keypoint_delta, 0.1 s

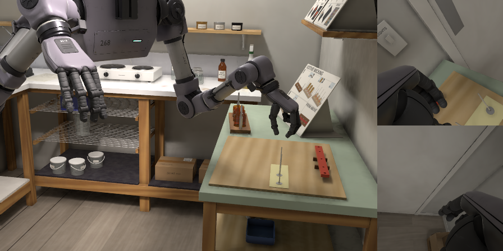R -204 208 817, 0 100 0, 70 0 -71, 96, tips 15 -12 123, 26 105 124, 5 106 125, -16 106 122, -40 102 103. L 314 409 1343, -1 100 0, -87 -1 50, 23, tips 15 -28 124, 22 -66 125, 5 -66 125, -11 -40 66, -27 -37 59. Base. Camera 571, 1 28 96, 100 -2 0

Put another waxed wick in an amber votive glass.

R500500500 L497520498506500498498500502t500500500i500501500m500500500r500500500l500500500 B500500500
